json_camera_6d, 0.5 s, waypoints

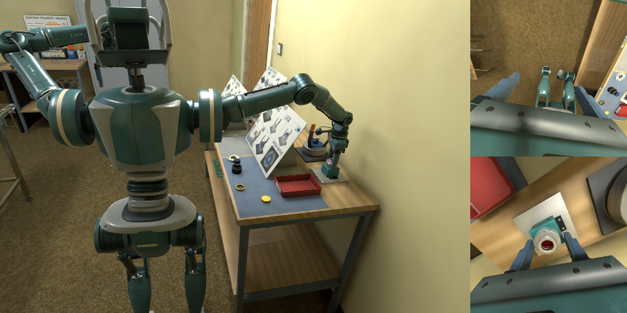R 439 21 1214, -3 86 50, 8 -50 86, 59. L -498 -304 1126, -3 87 50, 99 -3 12, 110. Base. Camera 684, 3 -87 -50
{"right": {"position": [0.439, 0.021, 1.214], "rotation": [-0.997, -0.066, 0.049, 0.075, -0.498, 0.864], "gripper": 0.059}, "left": {"position": [-0.498, -0.304, 1.126], "rotation": [-0.121, -0.497, 0.859, 0.992, -0.030, 0.122], "gripper": 0.110}, "base": [0.000, 0.000, 0.000]}

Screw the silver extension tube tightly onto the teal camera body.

{"right": {"position": [0.439, 0.021, 1.213], "rotation": [-0.523, 0.412, -0.746, -0.851, -0.287, 0.439], "gripper": 0.059}, "left": {"position": [-0.498, -0.304, 1.126], "rotation": [-0.121, -0.497, 0.859, 0.992, -0.030, 0.122], "gripper": 0.110}, "base": [0.000, 0.000, 0.000]}
